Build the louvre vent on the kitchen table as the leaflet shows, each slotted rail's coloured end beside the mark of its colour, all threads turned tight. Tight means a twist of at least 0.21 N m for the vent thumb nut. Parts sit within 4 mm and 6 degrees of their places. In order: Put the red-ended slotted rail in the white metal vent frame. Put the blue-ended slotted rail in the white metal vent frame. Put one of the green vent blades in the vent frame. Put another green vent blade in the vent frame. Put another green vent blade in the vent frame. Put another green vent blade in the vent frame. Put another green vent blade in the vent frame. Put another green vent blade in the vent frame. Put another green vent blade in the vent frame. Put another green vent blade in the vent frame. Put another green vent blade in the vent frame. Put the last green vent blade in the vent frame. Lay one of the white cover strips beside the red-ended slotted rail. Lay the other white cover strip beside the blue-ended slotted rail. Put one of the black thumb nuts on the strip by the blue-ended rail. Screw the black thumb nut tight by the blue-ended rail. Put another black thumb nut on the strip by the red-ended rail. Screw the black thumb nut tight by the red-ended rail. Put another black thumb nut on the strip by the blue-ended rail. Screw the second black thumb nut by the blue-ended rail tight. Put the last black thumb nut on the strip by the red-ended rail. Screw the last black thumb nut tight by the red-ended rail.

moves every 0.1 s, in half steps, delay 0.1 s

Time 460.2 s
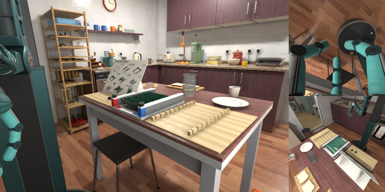C515 R435544309500600500424500565039t500472652i524514652m476514652e396502383

B571501509
B569500509
B565500509
B560500509
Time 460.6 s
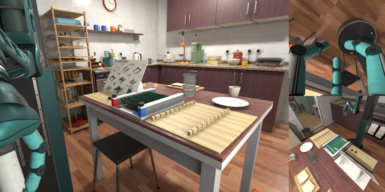C515 R456544293500600500422500563039t500472652i524514652m476514652e418502363

B552501509
B545500507
B537500505
B528500503
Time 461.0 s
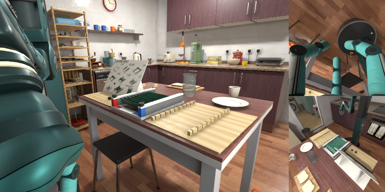C515 R476545278500600500421500561039t500472652i524514652m476514652e435502349

B518500504
B509500502
B502500503
B501500507
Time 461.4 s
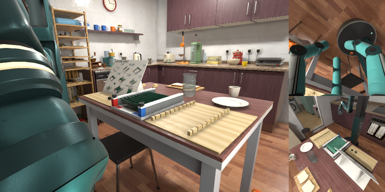C515 R482545274500600500420500561039t500472652i524514652m476514652e442502343

B502500514
B504500520
B505500526
B506500531
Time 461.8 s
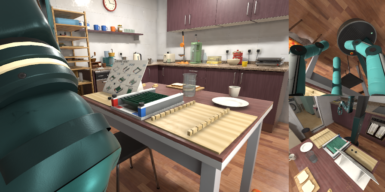C515 R486544276500600500418500557039t500472652i524514652m476514652e443502343

B507500536
B508501541
R501500502 B509501547
R503500501 B510501551
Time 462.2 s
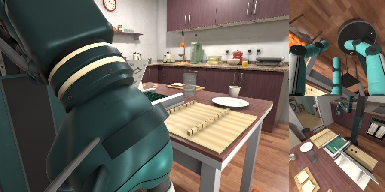C515 R497544281500600500412500548039t500472652i524514652m476514652e446502343

B512501555
B513501560
B513501565
B513501569
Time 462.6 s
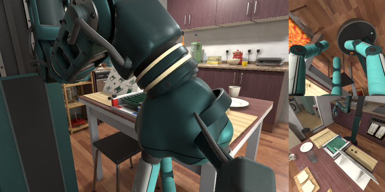C515 R513544291500600500406500533039t500472652i524514652m476514652e452502344

B515501573
R500500502 B516501576
B516501578
B516502582
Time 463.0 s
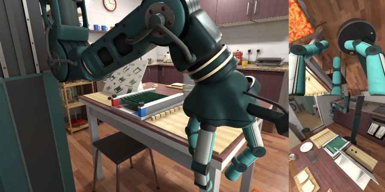C515 R530544307500600500401500513039t500472652i524514652m476514652e460502347

B517502585
B518502586
B518502587
B518502589
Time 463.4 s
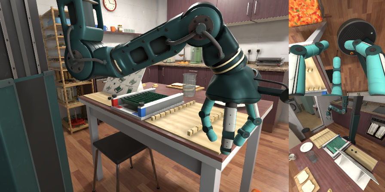C515 R545544330500600500401500489039t500472652i524514652m476514652e467502351

B518502590
B518502592
B518502590
B518502591
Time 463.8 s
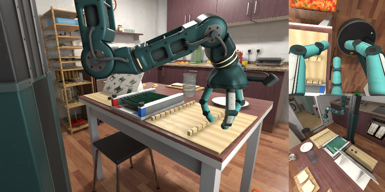C515 R555544358500600500407500463039t500472652i524514652m476514652e474502358

B518502590
B518502590
B518502588
B518502586
